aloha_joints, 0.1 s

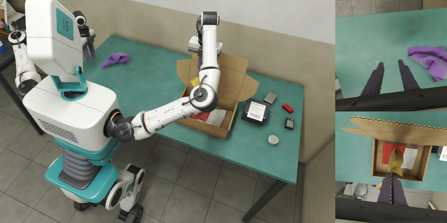R joints 140 53 -113 76 -66 115 -157, 440 -397 307, 0 -1 -100, -2 -100 1, 3. L joints 109 51 -99 90 102 -96 -47, 494 296 128, 0 0 -100, 100 7 0, 39. Torso joints 258. Base. Camera -360 -579 1018, 58 25 -77, 40 -91 1
[1.911, 0.883, -1.727, 1.571, 1.786, -1.680, -0.814, 0.30, 2.450, 0.931, -1.970, 1.325, -1.160, 2.008, -2.745, 0.03, 0.258, 0.000, 0.000, 0.000]

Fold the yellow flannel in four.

[1.910, 0.884, -1.727, 1.571, 1.785, -1.679, -0.814, 0.30, 2.457, 0.886, -1.961, 1.322, -1.121, 2.009, -2.699, 0.00, 0.258, 0.000, 0.000, 0.000]
